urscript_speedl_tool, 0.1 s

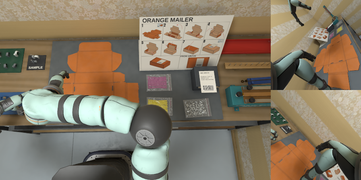R -257 663 195, 0 100 0, -2 0 100, 81, tips 13 -10 103, 18 89 104, 3 90 105. L -460 818 187, 19 95 25, -74 30 -60, 81, tips 13 10 103, 18 -89 104, 3 -90 105. Base. Camera 1808, 0 96 28, 100 0 0

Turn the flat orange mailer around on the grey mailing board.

speedl(in_tool([0.000, 0.000, 0.000, 0.00, 0.00, 0.00]), a=5) # right
rq_move(0) # right
set_thumb([0.000, 0.000, 0.000]) # right
set_index([0.000, 0.000, 0.000]) # right
set_middle([0.000, 0.000, 0.000]) # right
speedl(in_tool([0.066, -0.117, 0.036, 0.10, -0.10, 0.39]), a=5) # left
rq_move(0) # left
set_thumb([0.000, 0.000, 0.000]) # left
set_index([0.000, 0.000, 0.000]) # left
set_middle([0.000, 0.000, 0.000]) # left
set_base([0.000, 0.000, 0.00])
